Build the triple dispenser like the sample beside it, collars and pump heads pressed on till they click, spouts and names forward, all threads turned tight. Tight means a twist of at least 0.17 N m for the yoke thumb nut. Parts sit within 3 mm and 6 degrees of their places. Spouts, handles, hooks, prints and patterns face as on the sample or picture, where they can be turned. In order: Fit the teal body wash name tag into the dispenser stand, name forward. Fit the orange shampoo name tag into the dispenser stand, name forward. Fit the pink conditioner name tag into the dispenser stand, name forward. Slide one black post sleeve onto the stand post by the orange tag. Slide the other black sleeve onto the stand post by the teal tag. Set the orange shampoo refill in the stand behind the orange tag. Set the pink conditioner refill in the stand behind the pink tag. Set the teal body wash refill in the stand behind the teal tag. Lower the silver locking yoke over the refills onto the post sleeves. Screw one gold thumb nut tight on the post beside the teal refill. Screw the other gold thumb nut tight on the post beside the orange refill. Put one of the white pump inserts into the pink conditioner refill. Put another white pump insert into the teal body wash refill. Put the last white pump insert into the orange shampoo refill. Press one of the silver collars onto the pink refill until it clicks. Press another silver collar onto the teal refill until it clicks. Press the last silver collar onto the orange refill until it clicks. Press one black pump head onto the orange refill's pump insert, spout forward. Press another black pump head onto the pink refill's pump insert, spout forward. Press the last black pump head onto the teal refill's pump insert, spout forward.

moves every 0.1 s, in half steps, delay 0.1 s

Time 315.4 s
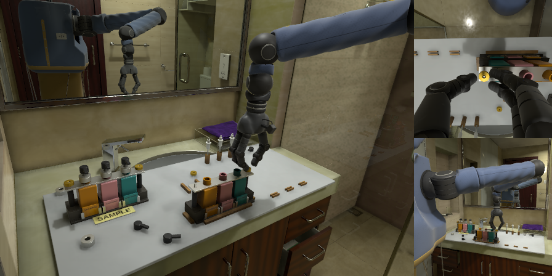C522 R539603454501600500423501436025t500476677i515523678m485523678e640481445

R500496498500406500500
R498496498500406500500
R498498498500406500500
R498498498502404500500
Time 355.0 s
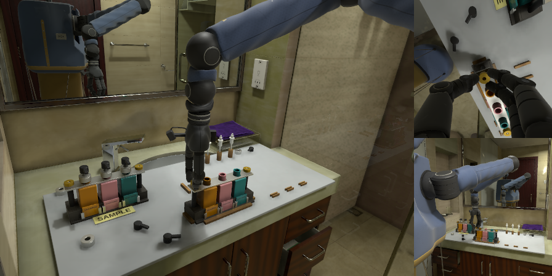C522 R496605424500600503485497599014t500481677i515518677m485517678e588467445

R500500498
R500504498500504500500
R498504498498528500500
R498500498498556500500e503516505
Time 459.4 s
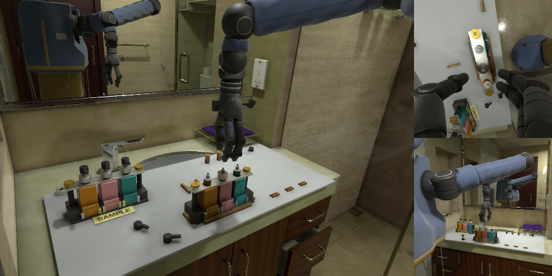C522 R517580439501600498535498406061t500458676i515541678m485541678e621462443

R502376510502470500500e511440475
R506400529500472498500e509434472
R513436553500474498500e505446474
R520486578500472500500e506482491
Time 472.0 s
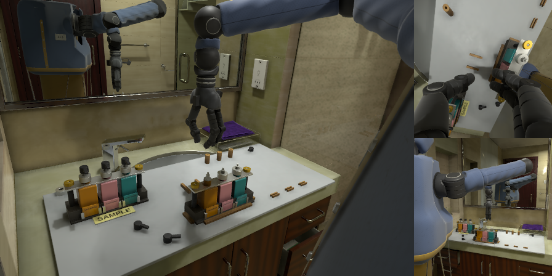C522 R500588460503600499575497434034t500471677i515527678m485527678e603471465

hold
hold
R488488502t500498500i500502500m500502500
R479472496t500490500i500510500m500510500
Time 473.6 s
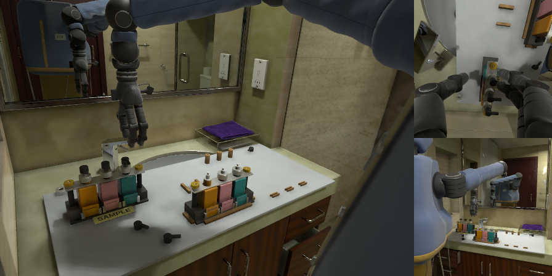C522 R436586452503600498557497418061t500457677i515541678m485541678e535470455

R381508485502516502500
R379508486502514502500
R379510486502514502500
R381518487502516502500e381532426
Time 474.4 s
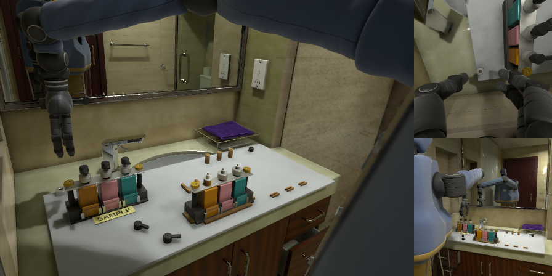C522 R387598447502600499537499407062t500457677i515541678m485541678e489485427

R477608498502510502500
R494596499502508502500
R502568498
R506540499502504502500
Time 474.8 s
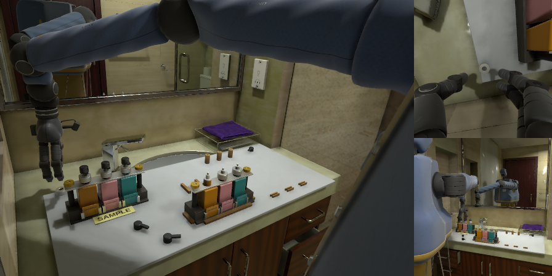C522 R382620447502600500531499405062t500457677i515541678m485541678e484500423

R504518497
hold
hold
hold
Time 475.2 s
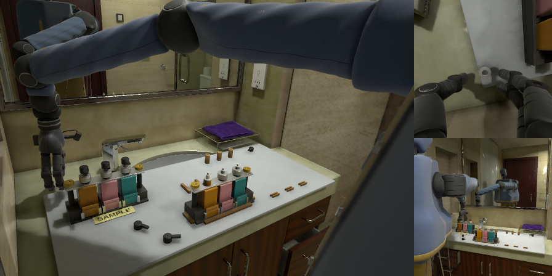C522 R383624447501600500530500405062t500457677i515541678m485541678e484502424

R504508497t500508500i500491500m500492500
R505520497500500502500t500512500i500488500m500488500
R507530494t500512500i500488500m500488500
R505530495t500512500i500487500m500488500
R501524496t500512500i500488500m500488500
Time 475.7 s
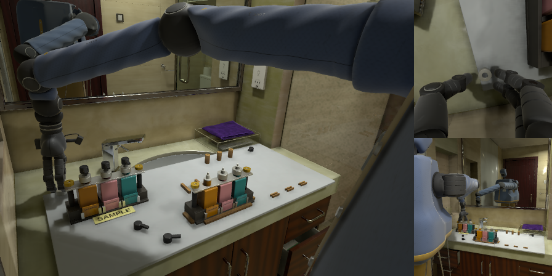C522 R384629447501600500530500405038t500469677i515530678m485530678e485505425

R501516496t500504499i500496499m500497499
R501506496t500514495i500489496m500489496
Rt500524489i500482493m500482493
Rt500530486i500477491m500477491
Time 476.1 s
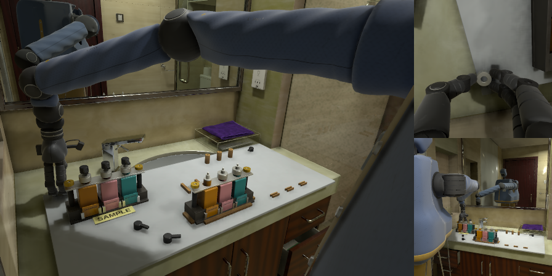C522 R384632447500600500530500405022t500477676i515522677m485522677e485507425

R502500498t500528487
R502496498
R501482496
R501458496
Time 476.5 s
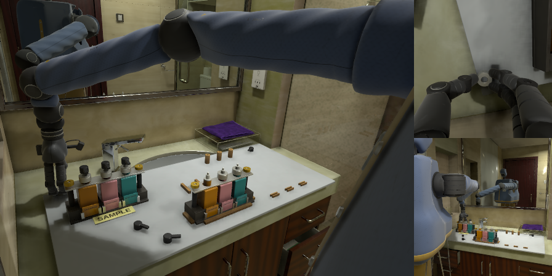C522 R384632447501600500530500405020t500479675i515521677m485522677e485506425

R502422498
R502394498
R504380497t500519491i500485494m500484494
R509378496498502498500t500518492i500486495m500485495
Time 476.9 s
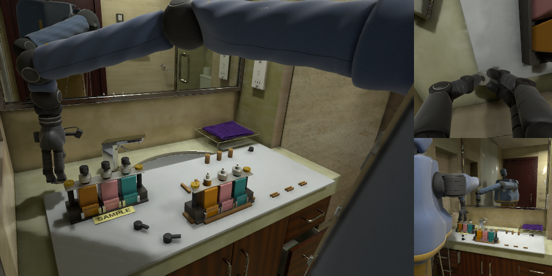C522 R384615446500600501530501405010t500485673i515516676m485518676e488494427

R527382494t500517492m500486495
R551392492t500516493i500487495e546418525
R581420488t500514494i500489496m500488496e571414541
R607448483500502498500t500512494i500491496m500490496e591440557
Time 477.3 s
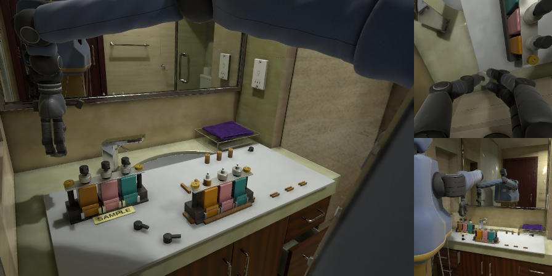C522 R391592446500600500529500404010t500485674i515516676m485517676e500475434

R619478482t500511495i500492497m500491497e599470564
R621494484498502498500t500510496i500493497m500492497e601486563
R621500482t500509497i500494498m500493498e599492557
R622500479497502496500t500508497e601498553
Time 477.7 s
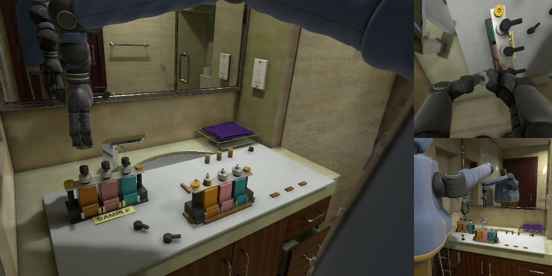C522 R415587443500600501528501404010t500484674i515516676m485517676e523469448

R624502479t500507497i500495498m500494498e599498547
R622502479t500506497i500496498m500495498e600500543
R623500481498502498500t500504498i500498499m500497499e602504539
R623502481t500503498e600504533
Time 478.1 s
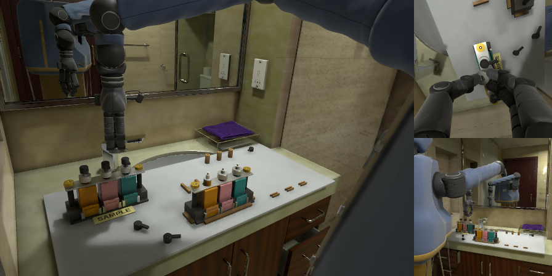C522 R441588439500600500527500404010t500484674i515516676m485517676e546468458

R623502481t500506498i500496499m500495499e602504528
R622502479497502496500e605506526
R622502479t500508498i500494499m500494499e604510522
R623502481i500495499e608512519
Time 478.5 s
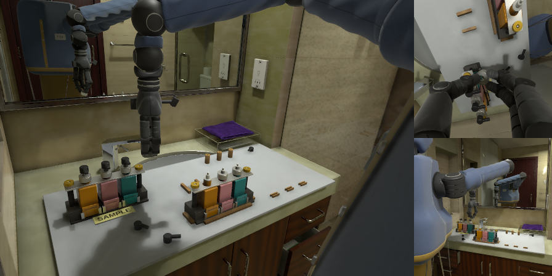C522 R467588436500600499526499403010t500484675i515516676m485517677e568468463

R623502481t500505498i500497499m500496499e613514516
R623502481t500502499i500499500m500498500e612516510
R613502481498502498500t500500499i500501500m500499500e607516505
R596500483t500499500m500501500
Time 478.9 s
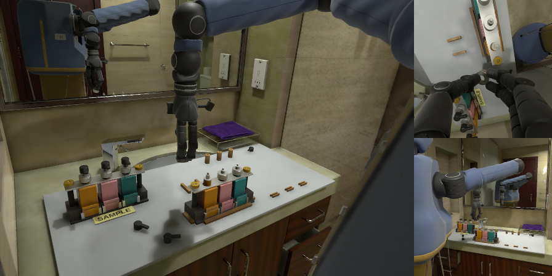C522 R492589433501600499526499403010t500484675i515516677m485517677e592470465

R569500488m500499500
R541500492t500500501i500500501m500500501
R517498494t500499501i500501501
Rm500501500
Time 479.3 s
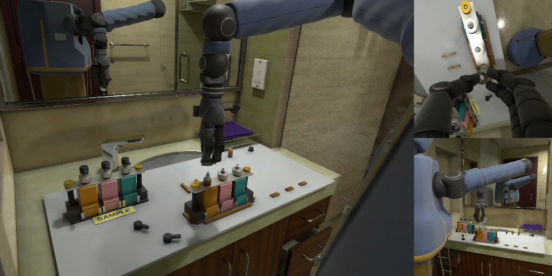C522 R505589431501600498525498403012t500483676i515517677m485517678e602472465

Rt500497501i500502501m500502500
hold
R502500498t500495500i500505500m500504500
R502508498t500489500i500511500m500511500
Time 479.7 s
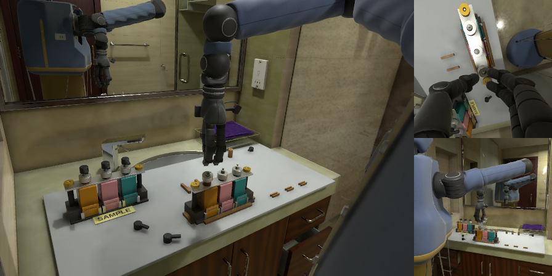C522 R505589431501600498525498403017t500479677i515519678m485519678e602472465

R499518496502500500500
R497526496t500493500
R497530496502502500500
R499530496
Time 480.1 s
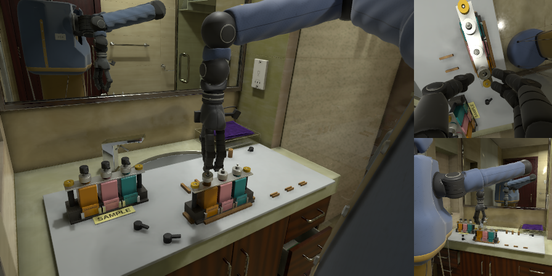C522 R505595431502600499525499403037t500470676i515529678m485529678e600475466

R499528496502500502500i500501500e496514503
R501528496502500502500
R499524496
R499520496
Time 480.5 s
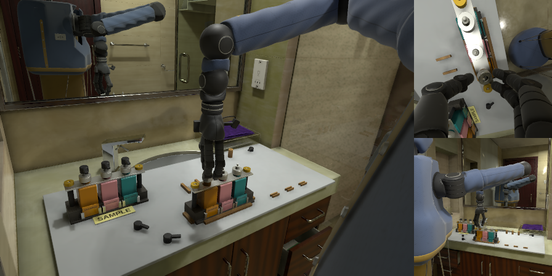C522 R505601431501600500524500403038t500469676i515529678m485529678e598478467

R500516498
R500508498
hold
hold
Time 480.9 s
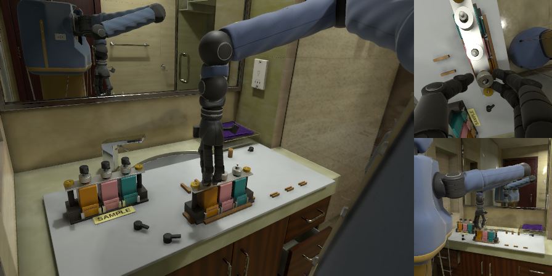C522 R505604431501600500524500403038t500469676i515529678m485529678e597479467

hold
R501494496510500498500
R501492494518502496500
R498490490523502493500
R498490490523502493500
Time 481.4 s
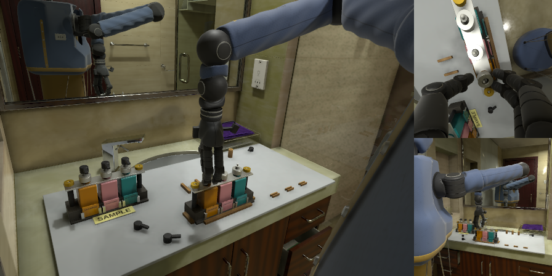C522 R505603431503599510524509403038t500469676i515529678m485529678e590476467

R498492490521500494500e431474492
R500494492519500494500e432462487
Re455470491
R499494496506500499500
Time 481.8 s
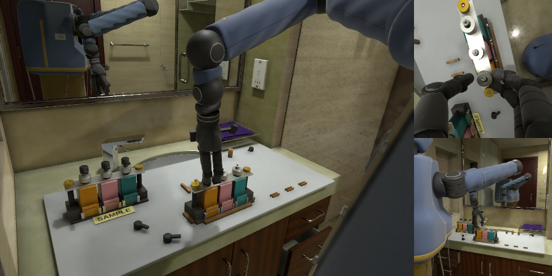C522 R505602430507597523524521405038t500469676i515529678m485529678e577470465

hold
hold
Rt500504500i500495500m500496500
Rt500510500i500494500m500490500
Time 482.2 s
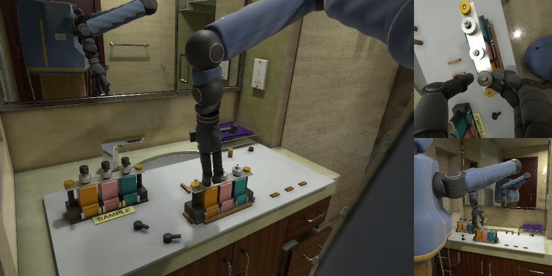C522 R505602430507597524524521405036t500470676i515529678m485529678e576469465

Rt500506500m500494500
Rt500505500i500494500m500495500
Rt500501500i500499500m500499500
R502498498t500512496i500491497m500490497
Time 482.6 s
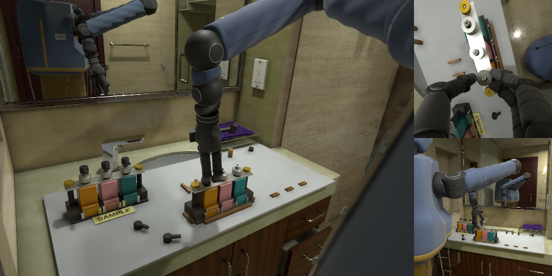C522 R505602430507597524524521405025t500476677i515523679m485524679e576469465

Rt500521491i500485494m500483494
Rt500521491i500484494m500482493
Rm500481493
hold
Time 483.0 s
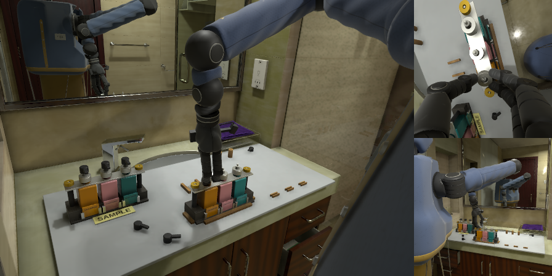C522 R505602430507597524524521405021t500479676i515521677m485523678e576469465

Rt500520492
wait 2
R500496498494500501500
R500496500488502502500
R502496502484502503500
